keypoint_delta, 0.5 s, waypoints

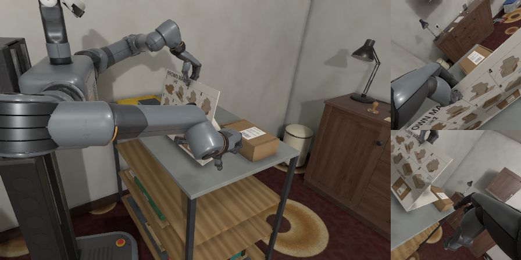R 118 431 680, 24 90 36, 49 -43 76, 53, tips 17 -1 124, 28 94 125, 6 44 75, -13 40 67. L -8 325 1060, -7 100 -3, -88 -7 -46, 0, tips 17 -37 124, 24 -53 124, 6 -52 125, -13 -57 120. Base. Camera 1447, 2 46 89, 100 -5 0

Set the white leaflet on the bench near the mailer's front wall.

R500500500497502496502498503t500500500i500500500m500500500r500500500 L515526508495500498495501497t501491497i500504499m500504498r500500500 B500500500
